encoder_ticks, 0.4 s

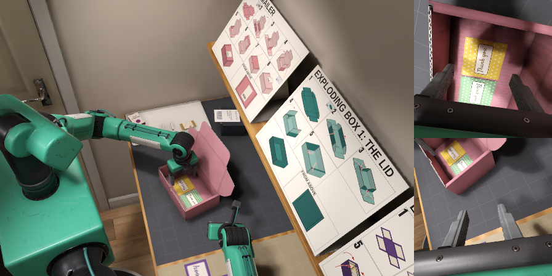R joints 69 50 -92 118 76 -41 3, 499 -82 162, 15 62 -77, 90 -40 -15, 45. L joints 32 38 -49 109 49 -100 144, 501 209 65, 0 0 -100, 100 6 0, 85. Torso joints 732. Base. Camera 141 -590 1335, 32 56 -76, 89 -46 4
2828,2622,1001,3392,2907,1584,2083,45,2415,2479,1488,3285,2602,911,3686,85,732,0,0,2048

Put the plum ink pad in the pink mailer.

2829,2622,1001,3393,2906,1583,2085,45,2442,2540,1540,3351,2682,856,3687,79,732,0,0,2048
